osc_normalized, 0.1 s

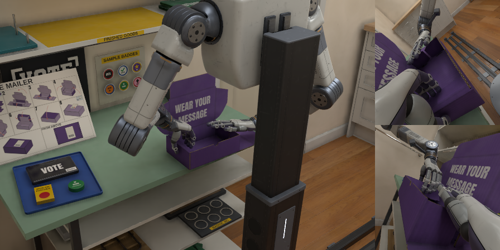R 286 -141 836, 8 67 -73, 43 64 63, 30, tips 56 104 74, 27 144 97, 4 153 102, -18 145 97, -40 123 86. L 306 59 875, 0 -8 -100, 1 100 -8, 46, tips 15 -16 124, 21 -77 125, 4 -77 126, -12 -77 121, -28 -79 109. Base. Camera -900 934 1766, 71 -53 -47, -59 -80 0

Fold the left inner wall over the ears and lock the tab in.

[0.000, 0.000, 0.000, 0.000, 0.000, 0.000, 0.38, 0.000, 0.000, 0.000, 0.000, 0.000, 0.000, 0.000, 0.000, 0.000, 0.000, 0.000, 0.000, 0.000, 0.000, 0.000, 0.001, -0.001, -0.015, 0.023, 0.002, 0.000, 0.07, 0.000, 0.000, 0.000, 0.000, 0.000, 0.000, 0.006, -0.007, -0.001, 0.000, 0.000, 0.000, 0.000, 0.000, 0.000, 0.000, 0.000, 0.000]
